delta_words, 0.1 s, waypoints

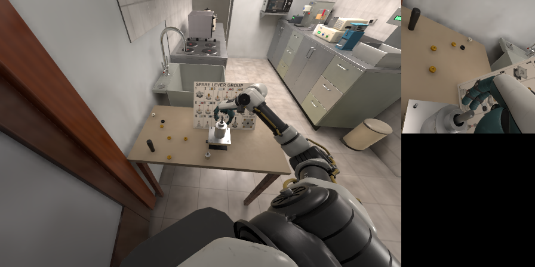R 126 480 527, -3 100 2, -85 -4 53, 47, tips 15 16 124, 24 78 126, 7 78 126, -10 40 65, -22 39 59. Base. Head -29 46. Camera 672, 1 75 67, 100 -2 0

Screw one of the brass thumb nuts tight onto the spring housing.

R right 6 up 12 away 10 tipaway 0t500500500i500501500m500500500r500500501l501500499 B501500500 E503501
